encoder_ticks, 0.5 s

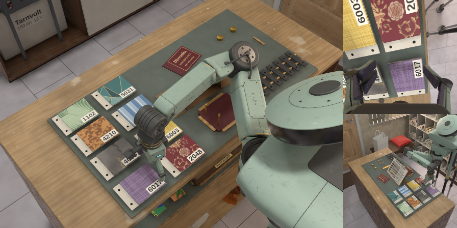R joints 46 108 -71 133 -66 91 18, 524 138 64, 4 0 -100, -95 31 -3, 108. Torso joints 599. Base. Camera 31 569 1198, 41 -44 -80, -74 -68 -1
2576,3279,1240,3565,1296,3079,2257,108,599,0,0,2048

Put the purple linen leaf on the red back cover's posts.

2386,3282,1160,3485,1269,3054,2209,108,599,0,0,2048
